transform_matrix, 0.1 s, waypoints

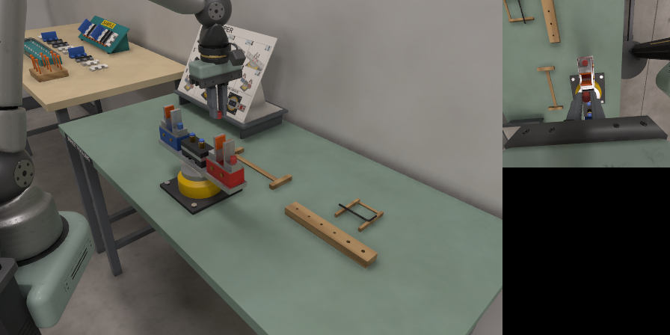R 289 -374 1072, -1 -1 -100, -67 74 0, 15. Base. Camera -528 -466 1433, 85 2 -53, 2 -100 0
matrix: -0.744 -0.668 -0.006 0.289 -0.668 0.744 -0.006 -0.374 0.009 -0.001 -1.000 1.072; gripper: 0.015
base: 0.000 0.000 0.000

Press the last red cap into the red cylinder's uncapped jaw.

matrix: -0.743 -0.669 -0.004 0.300 -0.669 0.743 -0.002 -0.361 0.004 0.001 -1.000 1.005; gripper: 0.000
